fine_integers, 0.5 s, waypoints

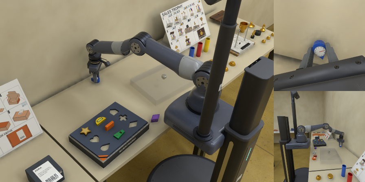R 719 141 26, 0 0 -100, -58 81 0, 34. Base. Camera -524 1036 1232, 54 -54 -65, -69 -72 2
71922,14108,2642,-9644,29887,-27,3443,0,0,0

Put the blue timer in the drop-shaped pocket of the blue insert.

67041,17455,11854,-4490,31069,3,0,25,-44,1
